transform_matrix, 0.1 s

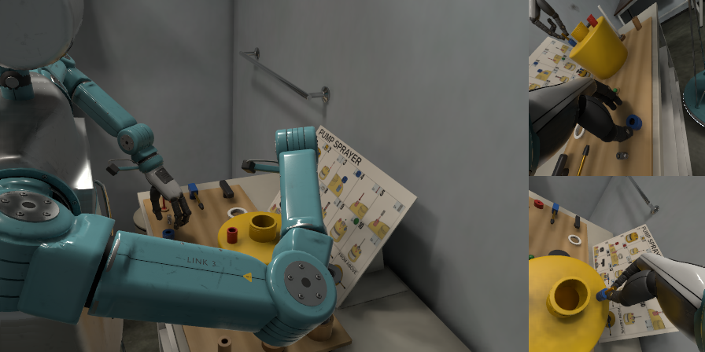R 518 33 213, 2 2 -100, 62 78 3, 0, tips 15 39 125, 16 59 126, 6 44 68. L 299 294 70, 0 0 -100, -62 79 0, 47, tips 15 -16 124, 24 -78 126, 6 -78 125. Base. Camera 143 -644 696, 36 81 -47, 92 -39 5
right matrix: -0.783 0.622 0.021 0.518 0.622 0.783 0.020 0.033 -0.004 0.028 -1.000 0.213; gripper: 0.000; thumb: 0.015 0.039 0.125; index: 0.016 0.059 0.126; middle: 0.006 0.044 0.068
left matrix: -0.788 -0.616 0.000 0.299 -0.616 0.788 0.002 0.294 -0.001 0.002 -1.000 0.070; gripper: 0.047; thumb: 0.015 -0.016 0.124; index: 0.024 -0.078 0.126; middle: 0.006 -0.078 0.125
base: 0.000 0.000 0.000

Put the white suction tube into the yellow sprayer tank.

right matrix: -0.783 0.621 0.021 0.518 0.622 0.783 0.019 0.033 -0.005 0.028 -1.000 0.213; thumb: 0.015 0.045 0.123; index: 0.017 0.053 0.124; middle: 0.006 0.044 0.067
left matrix: -0.786 -0.618 0.001 0.295 -0.618 0.786 0.004 0.296 -0.003 0.003 -1.000 0.057; gripper: 0.048; thumb: 0.015 -0.015 0.124
